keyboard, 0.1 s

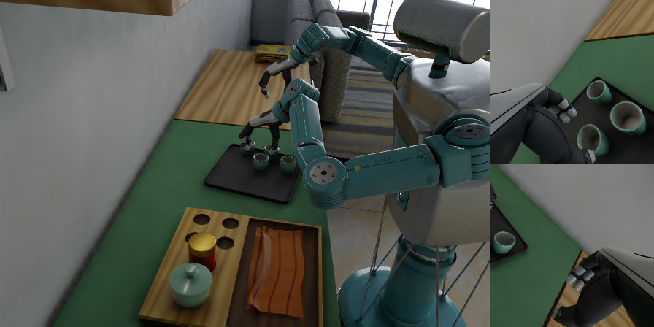R 133 508 1280, 0 100 0, -100 0 10, 39, tips 15 20 125, 21 74 125, 4 74 125. L 80 582 1037, 0 100 -1, 93 0 -38, 58, tips 15 -11 124, 21 -84 126, 4 -84 125. Base. Camera 659, 3 52 85, 100 -6 0

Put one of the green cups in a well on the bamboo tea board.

R> x1 L> w1
